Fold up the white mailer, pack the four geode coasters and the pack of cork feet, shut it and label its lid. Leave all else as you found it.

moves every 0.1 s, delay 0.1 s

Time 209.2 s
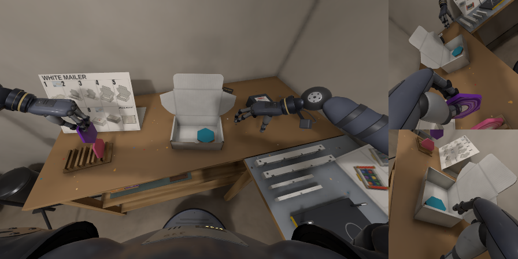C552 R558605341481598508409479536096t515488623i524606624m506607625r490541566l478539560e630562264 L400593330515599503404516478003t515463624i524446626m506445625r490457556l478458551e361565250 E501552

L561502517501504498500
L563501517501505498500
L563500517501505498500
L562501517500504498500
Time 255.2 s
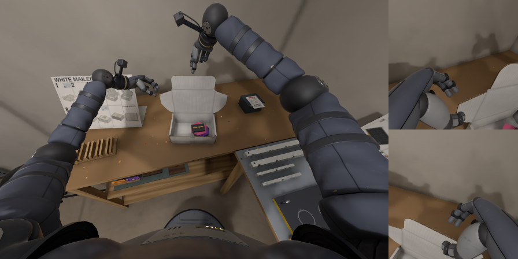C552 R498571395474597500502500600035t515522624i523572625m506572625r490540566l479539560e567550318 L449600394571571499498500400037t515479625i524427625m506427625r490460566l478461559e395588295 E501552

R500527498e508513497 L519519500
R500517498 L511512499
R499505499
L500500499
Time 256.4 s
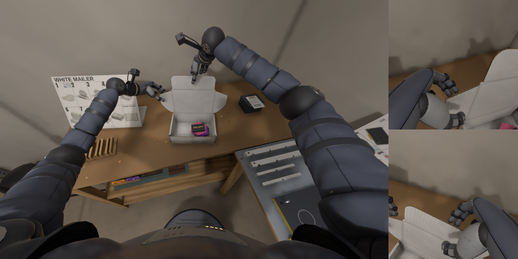C552 R498581394474597500502500600035t515522624i523572625m506572625r490540566l479539560e569556317 L457607393571571498498500400037t515479625i524427625m506427625r490460566l478461559e398592295 E501552

hold
Rt500505500i500496500m500495500 Lt500494500i500504500m500505500
hold
R500499500i500496500m500495500 Lt500495500i500504500m500505500
Rt500503500i500496500m500495500 Lt500495500i500504500m500505500
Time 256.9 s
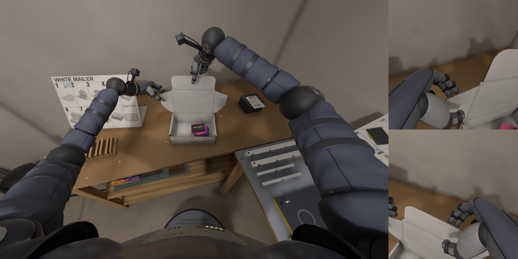C552 R498581394474597500502500600029t515525624i523569625m506568625r490540566l479539560e569556317 L457607393571571498498500400029t515475625i524430625m506431625r490460566l478461559e398592295 E501552

Rt500503500i500496500m500495500 Lt499495500i500504500m500505500
Ri500496500m500495500 Lt499495500i500505500m500505500
Rt500503500i500496500m500495500 Lt500495500i500505500m500505500
Rt500503500i500496500m500495500 Lt500495500i500505500m500505500
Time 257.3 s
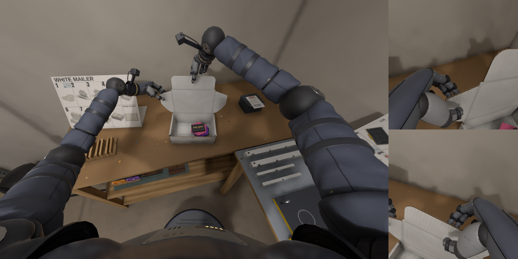C552 R498581394474597500502500600020t515528624i523564625m506563625r490540566l479539560e569556317 L457607393571571498498500400018t515469625i524435625m506437625r490460566l478461559e398592295 E501552

Rt500503500i500496500m500495500 Lt500495500i500505500m500505500
Rt500503500i500495500m500495500 Lt500495500i500505500m500505500
Rt499504500i500495500m500495500 Lt500495500i500505500m500505500
Ri500495500m500494500 Lt500494500i500505500m500505500
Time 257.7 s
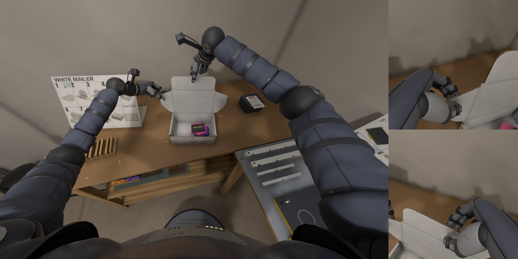C552 R498581394474597500502500600010t516532624i523558625m506556626r490540566l479539560e569556317 L457607393571571498498500400004t515462625i524443625m506444625r490460566l478461559e398592295 E501552

Rt500504500i500495500 L500499499i500505500m500505500
Rt500504500i500495500m500499499 Lt500496499i500502500m500501500
Rt500504500i500496500m500501499 Lt501484494i498505497m499506496r500500499l500500499
Rt501505499i499498499m500496498l500500499 Lt503473488i497511495m499511493r500500497l501500497
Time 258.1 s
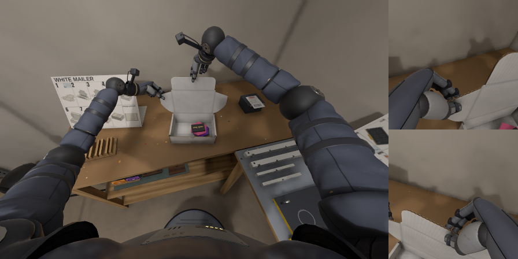C552 R498581394474597500502500600001t515536624i524553626m506553626r490540566l479539560e569556317 L457607393571571498498500400000t515461625i524445626m506446626r490460566l478461559e398592295 E501552

Rt502516494i498492496m499489496r500500497l500500498 Lt504467482i496515492m499516490
Rt503527487i496486493m499485492l501500497 Lt504468483r500500497l501499497
Rt504529485i497486493m499484491r500500497 Li497516493r500500497
Rt504529486i497485493m499484491r500500497l501501497 Lt505469484l500500498
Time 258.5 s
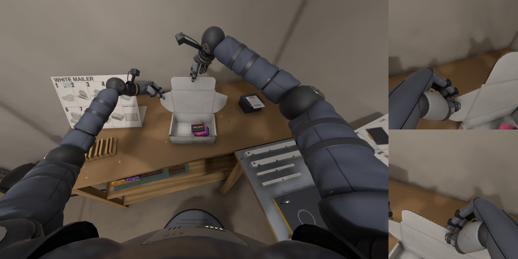C552 R498581394474597500502500600000t515539624i523551625m505551625r490540564l478539558e569556317 L457607393571571498498500400000t514458624i523446625m505446625r490460563l479460556e398592295 E501552

Rr500500497 L499500500r500500497l500500498
R500500499i494487494r500500497l500500498
R500500497507500500500t502530485r500501497l500500498 Lr500499497l500499498
R500500494518500500500
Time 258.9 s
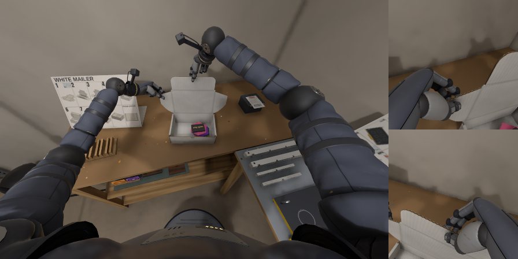C552 R498581394475597502502499600000t516538624i523551625m507550625r490540560l479540555e570557317 L457607393571571498498500400000t515458624i527447625m504447625r490460559l479460553e398592295 E501552

R501502489526500500500i498486493r500501497l500501498
R501503484532500500500 Li493515493r499499499l500499499
R500507479534500500500
R500511477535500500500t503528486i502484492m498484490r500501499l500501498e521534484
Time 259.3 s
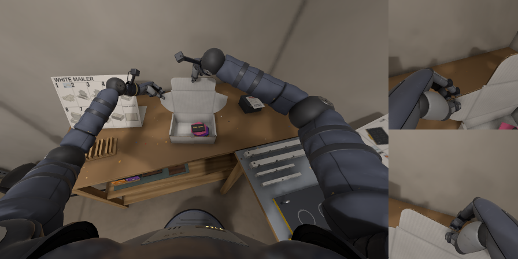C552 R498581391475591534502465594000t515539623i517551625m507550625r490541557l478541552e579563314 L457607393571571498498500400000t515458624i526447625m504446625r490459557l479459552e398592295 E501552

R500516477534501500500 Lr500499499l500500499
R500521478533500499500t501526488r500502499
R499526480531500499500e503543480
R499531485528500499500t499523489m499481489e499537482
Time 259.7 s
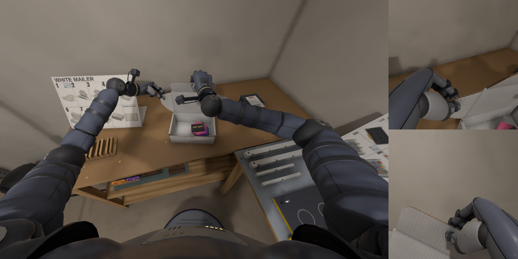C552 R498584383476562575502423564000t517542622i523554626m506552626r490542556l478542551e586579307 L457607393571571498497500400000t514458624i522447625m504446625r490458556l478458551e398592296 E501552

R499534490523500499500e495532484
R499533495517500500500e493525488
R499526498511500500500t499524488i497484493m498480488
hold
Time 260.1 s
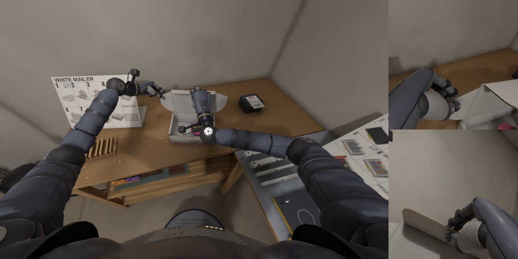C552 R497593378476532592501406533000t516540623i523552625m506552626r490543556l478542550e585592300 L457607393571571499498500400000t515458624i522446625m504447625r490458556l478458551e398592295 E501552

R500507501t500527486i497487494m498481488
Rt500529486i497489495
hold
Lt503468484r500499500
Rt499515494i498494498m499490495
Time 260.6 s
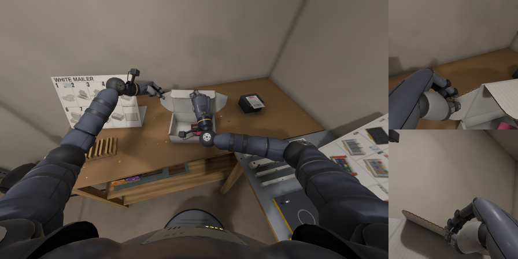C552 R497595377476528593501404529000t516538624i524550625m507551626r490543556l478542550e584594299 L457607393571571499498500400000t514458624i522446625m504447625r490457556l478458551e398592295 E501552

Rt500501500i499500500m500499500
Rt500499500i500501500m500501500
Rt500498500i500503500m500502500
Rt500497499i500504499m500503499
Rt499492500i501509500m500511500r500499502l500499501
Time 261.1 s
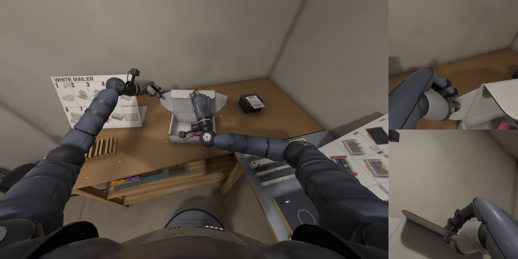C552 R497595377476528593501404529002t516536624i524553625m507554626r490543556l478542550e584594299 L457607393571571499498500400000t514458624i522446625m504447625r490457556l478458551e398592295 E501552

Rt499485500i501514499m500520498r500496504l501498505
R500502502t499478501i499525499m499524498r500499505l500499504
Rt500480501i500529498m499524498r500499503l501498504
Rt500488500i498525497m499512500r499501504l501499504
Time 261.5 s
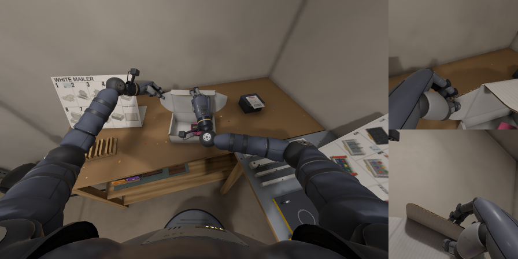C552 R497596377476528593501404529046t515517625i524577624m507578624r490541560l478540555e584594299 L457607393571571498498500400000t514458624i522446625m504447625r490457556l478458551e398592295 E501552

Ri497516498m500503501l501499504
Ri499499501r500501503
Ri501490503m500497501r500500502
Ri502489502m500496500l500500501
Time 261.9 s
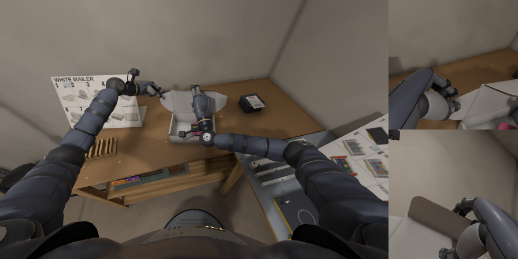C552 R497596377476529593501404530067t515509624i522596623m506587625r490541564l479539559e584594299 L457607393571571498498500400000t514458624i522446625m504447625r490457556l478458551e398592295 E501552

R500494499493500500500i501494501m500496500r500499501 Lt502469484
R500484497480501500500i500496501r500499501e509486505
R500476497470500501500e509475511
R500473498467499501500i500499500m500499500e506467516
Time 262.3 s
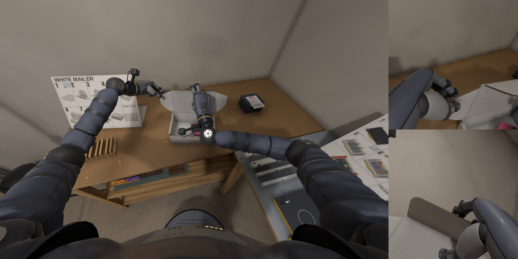C552 R498594377477541588502409542060t515509624i524585625m506583625r490541565l479539560e586591300 L457607393571571498498500400000t514458624i522446625m504447625r490457556l478458551e398592295 E501552

R500474502466499501500m500501500e502463518
R500474506466499502500e497460519
R499475509467499503500e493460518
R500476511467499503500m500501500
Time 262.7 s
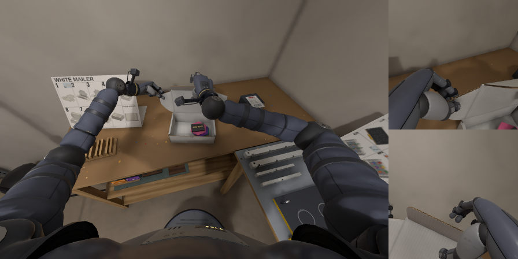C552 R498584377474577559503440580060t515509624i524584625m506583625r490540566l479539560e587576307 L457607393571571498498500400000t514458624i522446625m504447625r490457556l478458551e398592295 E501552

R500479515469498503500
R501484521473498503500
R500491529478499503500
R500498536483499503500
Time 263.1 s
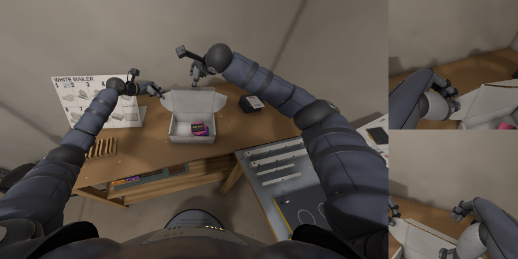C552 R498575382469593520503480598060t515509624i524584625m506584625r490540566l479539560e580562314 L457607393571571499498500400000t514458624i522446625m504447625r490457556l478458551e398592295 E501552

R501507534489500502500
R501516526494500501500
R501517515
R501510506
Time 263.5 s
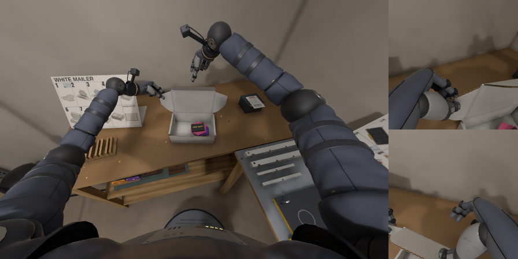C552 R498578395466594501502500600060t515509624i524584625m506584625r490540566l479539560e570558317 L457607393571571498498500400000t514458624i522446625m504447625r490457556l478458551e398592295 E501552

R501503501500501500500
hold
hold
Lt501469484
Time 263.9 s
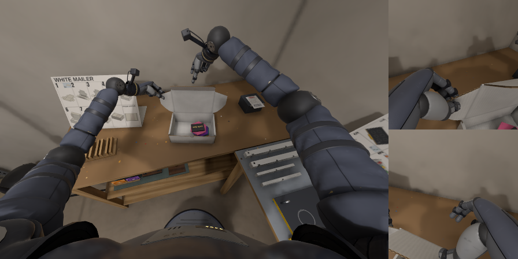C552 R498580397466594501503500600060t515509624i524584625m506584625r490540566l479539560e569559317 L457607393571571498498500400000t514458624i522446625m504447625r490457556l478458551e398592295 E501552

hold
R499500500
hold
R499500500
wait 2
R498508493
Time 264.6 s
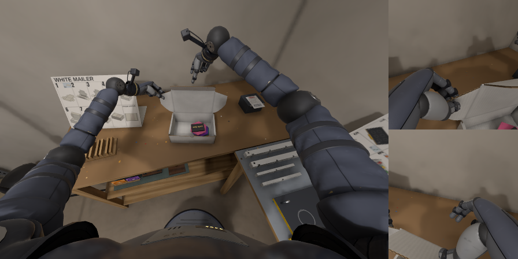C552 R498580397466594501503500600060t515509624i524584625m506584625r490540566l479539560e569559317 L457607393571571498498500400000t514458624i522446625m504447625r490457556l478458551e398592295 E501552

R497516486e512508496
R499520485e513512495
R500520488e510513495
R500524491
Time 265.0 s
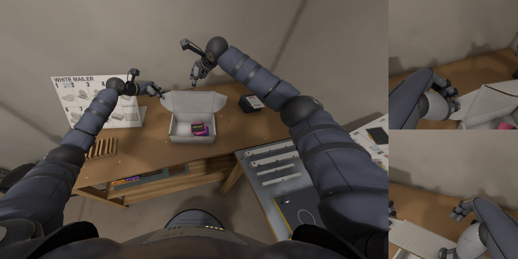C552 R497588391466594501503500600060t516510624i524584625m506584625r490540566l479539560e573564316 L457607393571571498498500400000t513458624i522446625m504446625r490457556l478458551e398592295 E501552

R500526495
R500527500
R500527504
R500525509t498501500
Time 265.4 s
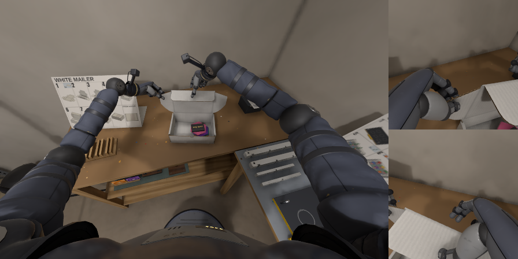C552 R497597390466594501503500600061t516508624i524584625m506584625r490540566l479539560e574569314 L457607393571571498498500400000t513458624i522446625m504446625r490457556l478458551e398592295 E501552

R500522511
R500514508
R500507503501501500500
Rt498502501r500500502
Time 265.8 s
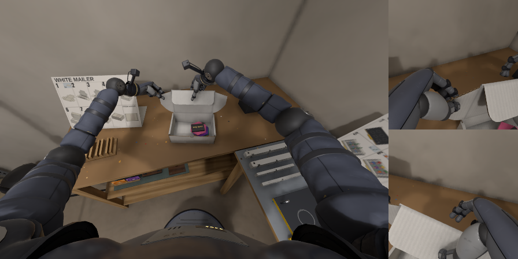C552 R497602393466594501503500600061t515508624i524584625m506584625r490540564l479539560e572572314 L457607393571571499498500400000t513458624i522446625m504447625r490457556l478458551e398592295 E501552

Rt498503501
R500504500t499502500i500496500m500496500
R500490494t500499500i500488500m500488500
R500473489t500506499i500497500m500497499r500500501l500500499
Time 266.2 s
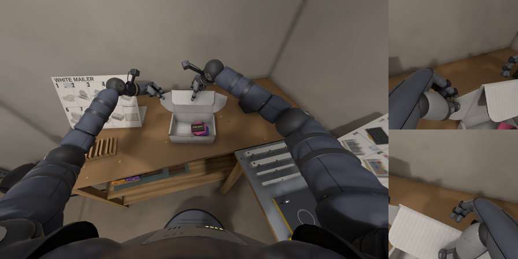C552 R497601392466594501503500600056t515508625i524579625m506579625r490540566l479539560e573571314 L457607393571571499498500400000t513458624i522446625m504447625r490457556l478458551e398592295 E501552

R503457498t500506500r500500498l500501498e504476505 Lt500469484m501516491
R510451510500500501500t500512499i500499499m500499499
R528463512500500504500t500510500i499495500m500495500r500500497l501501498
R547482506500499507500t500509499i499494500m500494500r500501498l501500498
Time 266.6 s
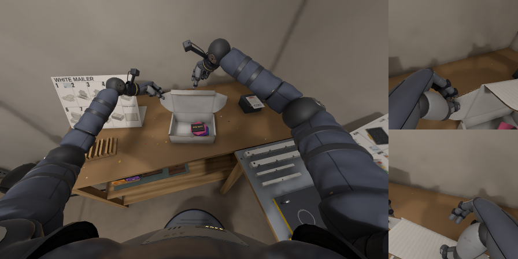C552 R500584393465594501504500600045t515517624i524577625m506578624r490540564l478540558e574563315 L457607393571571498498500400000t513458624i522446625m505447625r490457556l478458551e398592295 E501552

R562494501500500509500t500503501i500496501m500496501r500500502l500499502
R568499498500500510500t500508499i500496500m500497500r500500502l500499502
R567504496500500511500t501519495i500490498m500491498r500500499l500500499e548514471
R563508493500500511500t500498500i500501500m500500501r500500501l500500501e545513468
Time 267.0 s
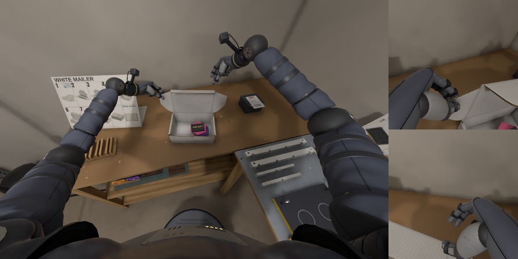C552 R526582393453588502503500600030t515526624i523571625m506572625r490540565l479539559e591566308 L456607393571571498498500400000t513458624i522446625m505447625r490457556l478458551e398592295 E501552

R559516487500500512500m500502501e542517463
R555524483500500514500m500504501
R545529483500500514500i500501500
R530530489500500512500
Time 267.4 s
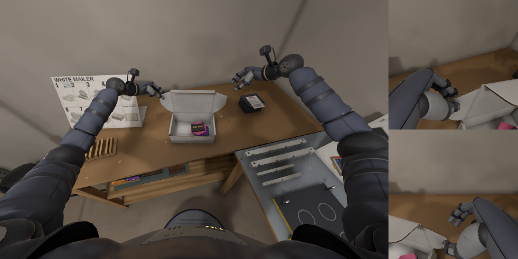C552 R550589387437577502504500600035t515522624i523572625m506572625r490540566l478539559e609574292 L457607393571571498498500400000t513458624i522446625m505447625r490457556l478458551e398592295 E501552

R498526506500500508500
R472519521500500504500
R472511519
hold
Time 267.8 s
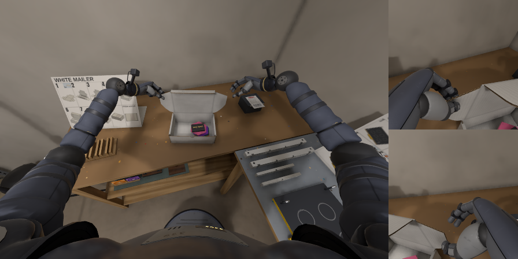C552 R547599391429570502503500600035t515522624i523572625m506572625r490540566l478539559e607581290 L457607393571571498498500400000t513458624i522446625m505447625r490457556l478458551e399592295 E501552

hold
hold
hold
hold
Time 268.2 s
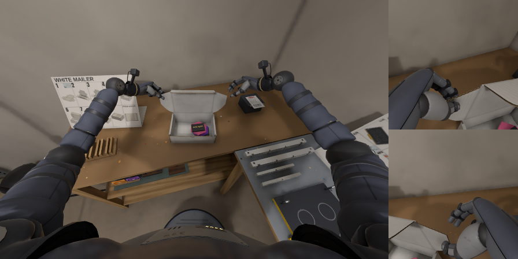C552 R547599391429571502504500600035t515522624i523572625m506572625r490540566l478539559e606581291 L457607393571571498498500400000t513458624i522446625m505447625r490457556l478458551e398592295 E501552

R499500501
hold
hold
R491508500500499500500
R483517501
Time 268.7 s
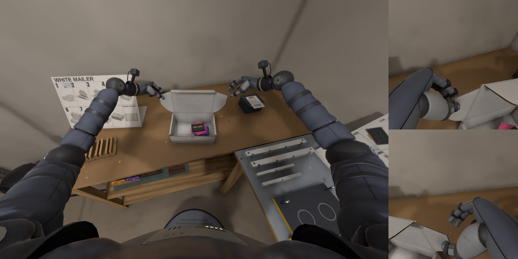C552 R547599391429571502504500600035t515522624i523572625m506572625r490540566l478539559e606581291 L457607393571571498498500400000t513458624i522446625m505447625r490457556l478458551e398592295 E501552

R479522501500499500500
R481519500500499500500 Lt501470485m500515492
R488512499
hold
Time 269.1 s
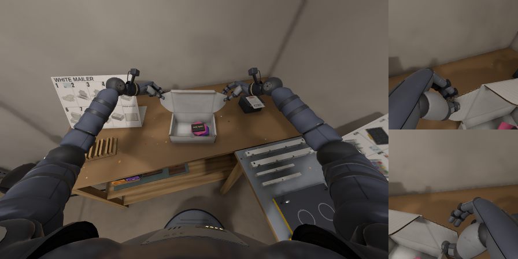C552 R539607391429570501502500600035t515522624i523572625m506572625r490540566l478539559e602585292 L457607393571571498498500400000t513458624i522446625m505447625r490457556l478458551e398592295 E501552

hold
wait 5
Rt500505500i500495500m500495500 Lt501472486
R500499500 Lt501473487i498515493
Rt500505500i500495500m500495500 L500500500m501514492
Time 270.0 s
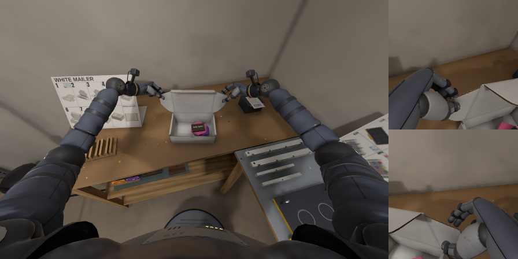C552 R538608391429570501502500600030t515524624i523569625m506569625r490540566l478539559e602586293 L457607393571571498498500400000t513458624i522446625m504447625r490457556l478458551e398592295 E501552

Rt500504500i500495500m500495500 Lt500474488i499514494
Rt500504500i500495500m500495500
Rt499504500i500495500m500495500
Rt499504500i500495500m500495500 Lt500475488i496512494
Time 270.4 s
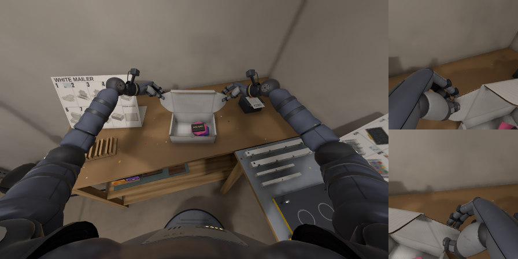C552 R538608391429570501502500600020t516529624i523564625m506564625r490540566l478539559e602586293 L457607393571571498498500400000t513459624i524447625m502447625r490457556l478458551e398592295 E501552

Rt500504500i500495500m500495500
Rt500504500i500495500m500495500
Rt500504500i500495500m500495500 Lt501475489i498513495
Rt500504500i500495500m500495500
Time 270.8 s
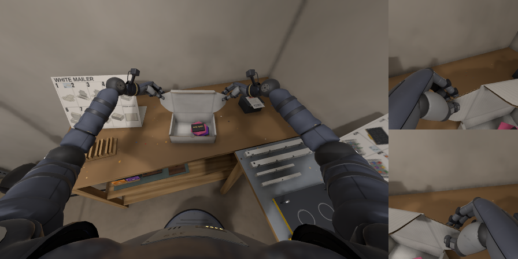C552 R538607391429570501502500600008t515534624i523557626m506557625r490540566l478539559e602586293 L457607393571571498498500400000t512459624i522446625m502447625r490457556l478458551e398592295 E501552

Rt500504500i500494500m500495500
Rt500505500m500496500
Rt500502500i500498499m500499499
Rt501510496i499494497m499496497r500500499l501500499
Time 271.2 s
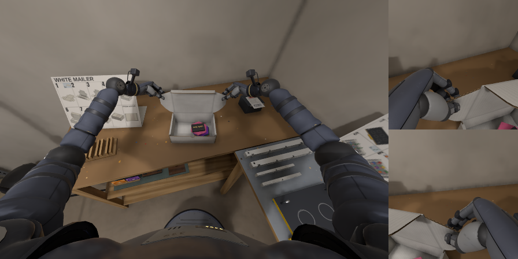C552 R538607391429570501502500600001t515537625i524553626m506552626r490540566l478539559e602586293 L457607393571571498498500400000t512459624i524447625m502447625r490457556l478458551e398592295 E501552

Rt502519492i497490496m499491495r500500497l501500497
Rt503525488i496486494m499488493
Rt503524489r500500497l501500497
Rr500500497
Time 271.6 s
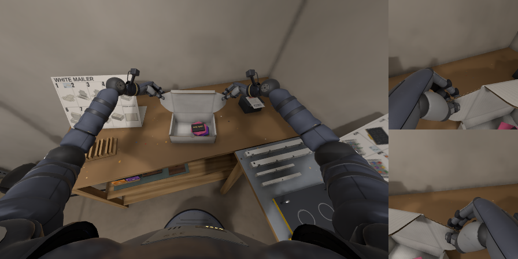C552 R538608391429570501502500600000t515539624i523552626m507552625r490540562l479539556e602586293 L457607393571571498498500400000t512459624i524447625m502447625r490457556l478458551e398592295 E501552

Rm498489494l501501498
Rr500500497l500500498
Li496513494
R500501498500507499500r500501497l500500498 L499501498500493500500
R500501494500519499500e507509488 L499501493499481500500e493513484
R499501489499527500500e505516484 L499501488499472500500e496521478
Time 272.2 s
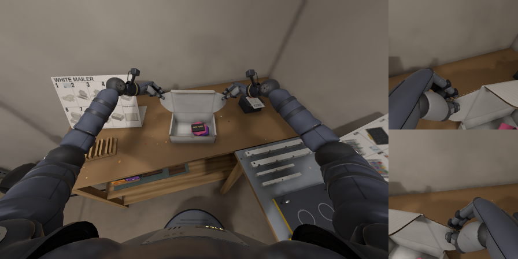C552 R538608391429571504506500600000t515540624i523552626m506552625r490540559l479539553e603586292 L457607393571571501502500400000t512459624i521447625m502447625r490457556l478458551e397593294 E501552

R496501484500531500500t502523490m499488494r499501499l500501499e499521485 L501501483500468500500e502525479
R493500482500532500500 L504501481500467501500
R488500480500534500500 L509501480500466500500t503475489i500511495m503516491
R483499480500534500500t505522490i498489495m496485491r500501499l500501499 L516500479500466499500
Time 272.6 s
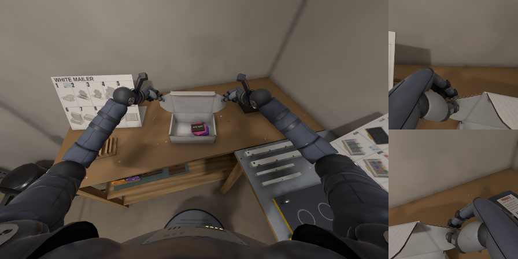C552 R537607387438571533547500588000t514540623i523551625m509553626r490541557l479540552e603594286 L457607388563571531544500410000t510459624i521448624m502445625r490457556l478458551e398602286 E501552

R476499481500529501500 L523499481500471499500
R471499484500521501500 L528499484500478499500t504476490i497513494m501515492
R474502486500512500500t507522490i497487494m502487493r500501499e472509509 L525500486501487500500i496515493m501512493
R478505485502504500500i496485493m503490495 L521504485502496500500t501475489i496517492m500510495
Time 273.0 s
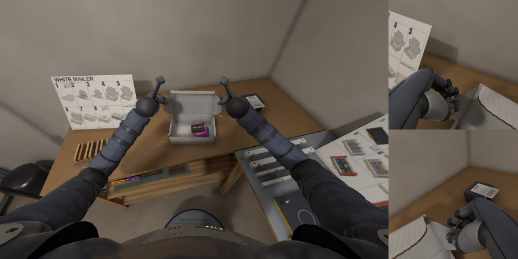C552 R531607380457570557580500560000t514539624i524553626m502551624r490542556l478541551e588604288 L463607381545571555578500437000t514459624i524445625m505448624r490457556l478458551e413611286 E501552

R482510481505498500500m503494497 L518509480506502500500t499474488m499508496
R484516476509494500500 L517515476510506499500
R486521475513492499500t498523490i494480492m502492496 L517520475514508499500t501473487i494515494m500510494e484514464
R487526477516492499500t498523490i494479493m501489494 L517524477517509500500e482513460
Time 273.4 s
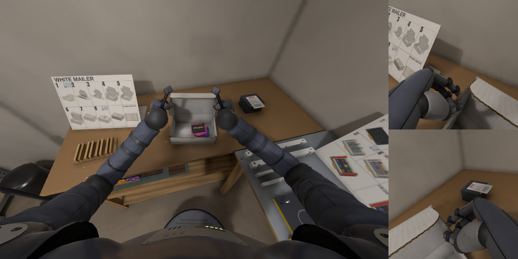C552 R526609373460565565582494556000t520540624i526559627m504551625r490543556l478541551e587608284 L467609374541566563581506441000t518459625i528441626m505448625r490457556l478458551e415616279 E501552

R488531479519493500500 L515529479520508501500e487514456
R489532482521494500500 L512530482522506500500e494514456
R489522489514494500500 L511522488514506499500
R489512496505494501500 L511512496504506499500
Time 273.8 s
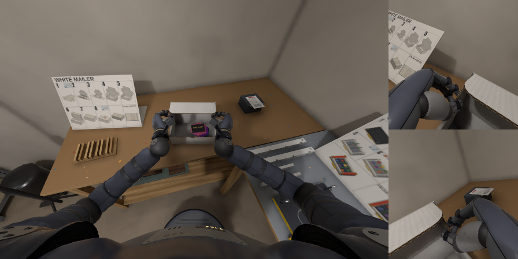C551 R525618365460545580580475554002t525539624i524559628m509553625r490543556l478541551e591615270 L468618365543544579578526443002t521458624i527437627m507445625r490457556l478458551e410622262 E501552

R490506501
hold
hold
R492515497507495500500e501502494 L509514497508505500500
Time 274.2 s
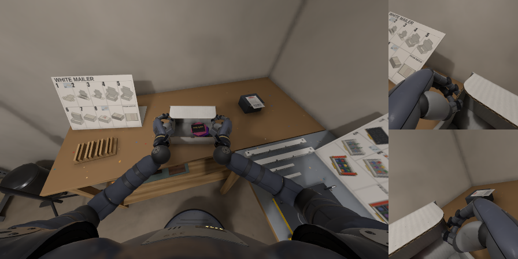C552 R525620363460540582580472553002t525539624i524560628m509553625r490543556l478541551e591617268 L469620364543540581578528444002t521458624i526436627m507445625r490457556l478458551e409623258 E501552

R494525493515495500500t493520492i497480493m497489495e500506486 L507524493516505500500t497479491i495520494m498512495
R497528491517495500500t493518493i497482493m497490495e499506486 L505527491517505500500t497481492i495518494m498511495
R498524493514495500500t494515495i497483494m497491496 L503523493513505500500t497483494i496517495m499510496
R496516497507495499500t496514495i498484494m498492496 L503515497507504500500t498484494i497516495m500509496
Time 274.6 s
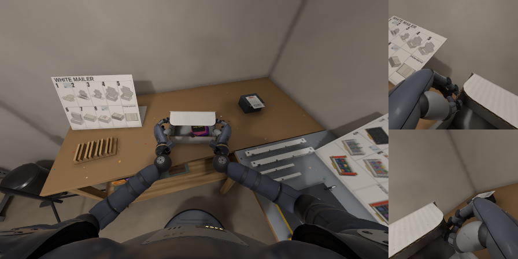C552 R525627360459522589579461546002t521539624i524559628m508553625r490543556l478541551e590619262 L468627361544522587578540451002t519458624i525437627m506445625r490457556l478458551e411625251 E501552

R495508499502496499500t498513495i498485495 Lt499485494i497515495
R495504500t498513496m499493497 Li497514496m499508497
Rt497512496m499494497 Lt498486495
Rt498512496
